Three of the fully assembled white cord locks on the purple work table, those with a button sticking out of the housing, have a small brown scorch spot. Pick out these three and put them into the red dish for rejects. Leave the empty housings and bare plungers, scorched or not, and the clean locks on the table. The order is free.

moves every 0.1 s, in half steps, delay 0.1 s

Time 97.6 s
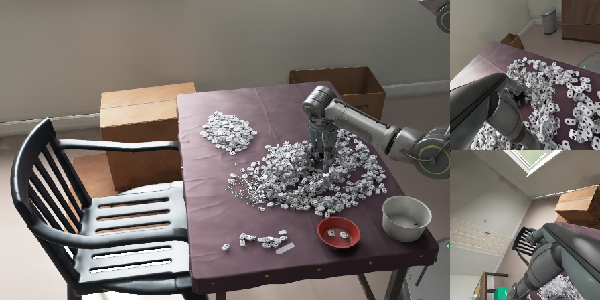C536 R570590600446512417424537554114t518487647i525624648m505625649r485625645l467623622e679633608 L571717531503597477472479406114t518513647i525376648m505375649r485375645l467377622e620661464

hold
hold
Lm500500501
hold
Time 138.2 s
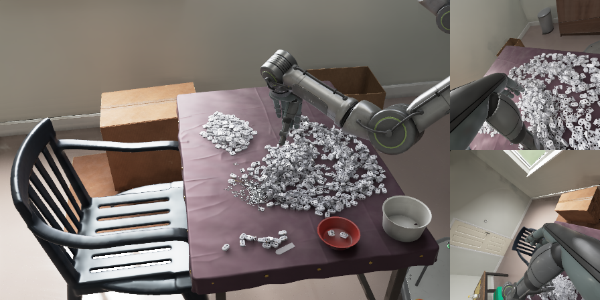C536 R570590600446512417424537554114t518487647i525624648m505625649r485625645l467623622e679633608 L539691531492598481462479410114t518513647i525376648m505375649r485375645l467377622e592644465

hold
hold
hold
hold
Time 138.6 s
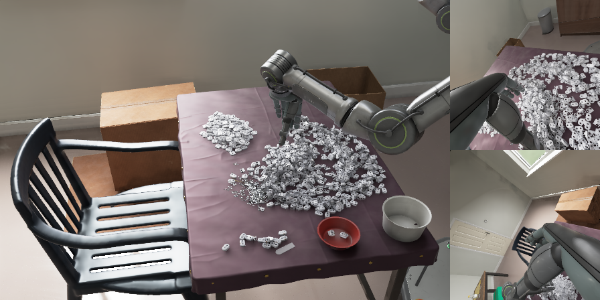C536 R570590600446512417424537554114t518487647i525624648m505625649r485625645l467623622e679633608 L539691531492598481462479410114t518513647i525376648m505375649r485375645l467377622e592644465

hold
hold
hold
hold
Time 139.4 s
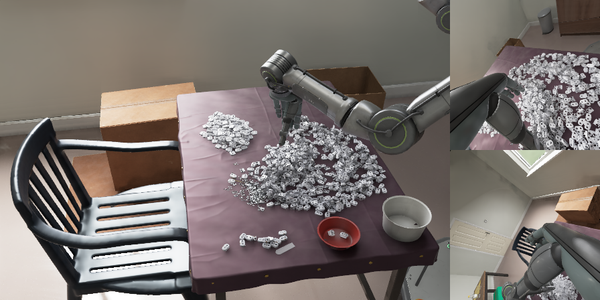C536 R570590600446512417424537554114t518487647i525624648m505625649r485625645l467623622e679633608 L539691531492598481462479410114t518513647i525376648m505375649r485375645l467377622e592644465

hold
L492498492499506502500
L480498484497514503500
L466500472495526505500
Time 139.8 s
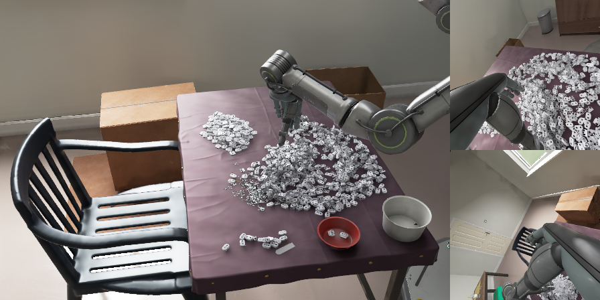C536 R570590600446512417424537554114t518487647i525624648m505625649r485625645l467623622e679633608 L538691530491598481460479411114t518513647i525376648m505375649r485375645l467377622e591643465

L459500468492534506500
L458502466492540508500
L459502468492542508500
L463502469492542508500
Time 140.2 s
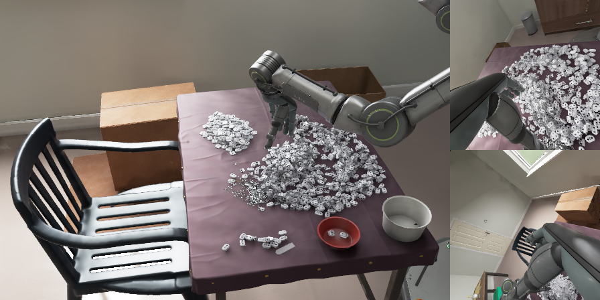C536 R570590600446512417424537554114t518487647i525624648m505625649r485625645l467623622e679633608 L530691525483596479443473423114t518513647i525376648m505375649r485375645l467377622e586638467

L465502470492542508500
L467502470492542508500
L467504470492542508500
L468504473492542508500
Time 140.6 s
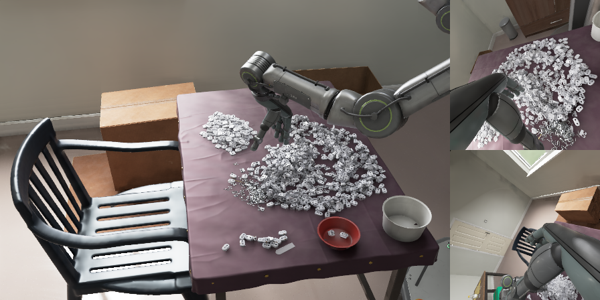C536 R570590600446512417424537554114t518487647i525624648m505625649r485625645l467623622e679633608 L523692520473594480427467441114t518513647i525376648m505375649r485375645l467377622e582634469

L466506472492542508500
L467508470492542508500
L463510469492542508500
L460516464489542509500
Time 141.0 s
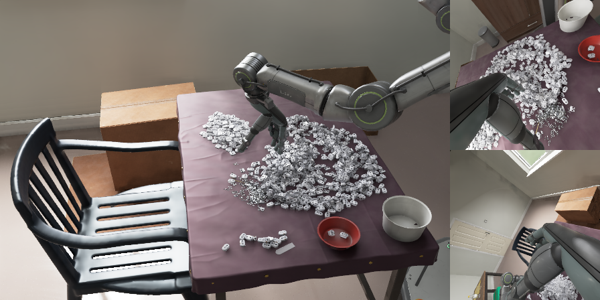C536 R570590600446512417424537554114t518487647i525624648m505625649r485625645l467623622e679633608 L517694515465592483416461462114t518513647i525376648m505375649r485375645l467377622e580631471

L457520461491540510500
L460528464494530507500
L467538470497518503500
L482546483
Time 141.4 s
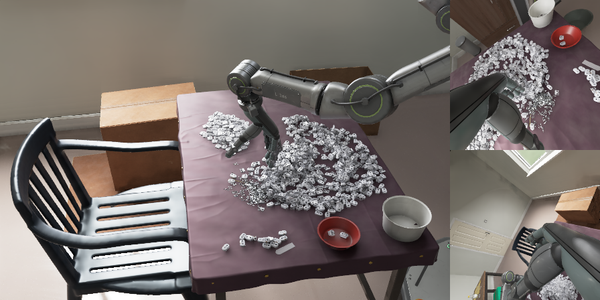C536 R570590600446512417424537554114t518487647i525624648m505625649r485625645l467623622e679633608 L509699509459590487412457481114t518513647i525376648m505375649r485375645l467377622e577627473

L498548491
L511550497499500502500
L516546500
L518538503
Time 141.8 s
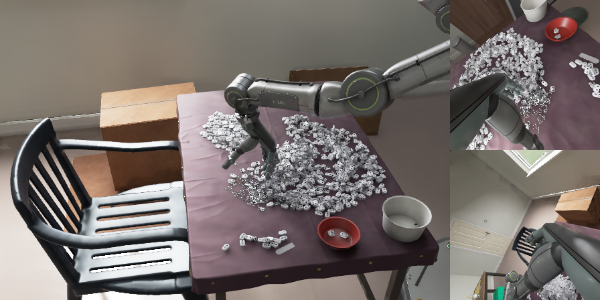C536 R570590600446512417424537554114t518487647i525624648m505625649r485625645l467623622e679633608 L509708508458590487412456482114t518513647i525376648m505375649r485375645l467377622e576625476

L522530504
L535518508500504500500
L552510508500510500500
L564502509500512500500
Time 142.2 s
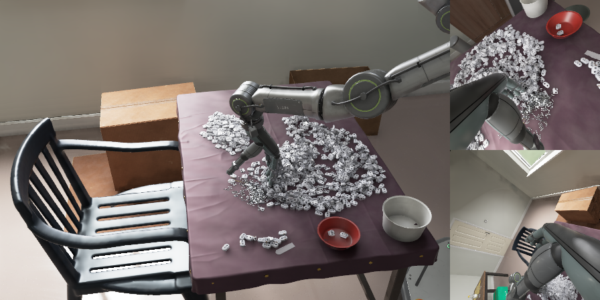C536 R570590600446512417424537554114t518487647i525624648m505625649r485625645l467623622e679633608 L513713509458590488412456484114t518513647i525376648m505376649r485375645l467377622e580630475

L570500509500514500500m499500500
L572498509500514500500
L571496505500514500500
L572496503500512500500m500499500r501499499
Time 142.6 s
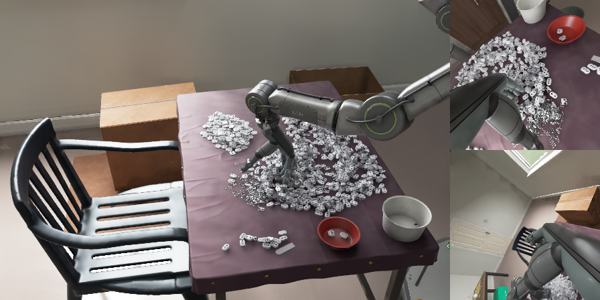C536 R570590600446512417424537554114t518487647i525624648m505625649r485625645l467623622e679633608 L524713511457590492411456491114t518513647i525376648m504376649r485376645l467377622e590641470

L571496499500510500500
L571496492500508500500r500499500
L570496488498506499500
L571496484498504499500
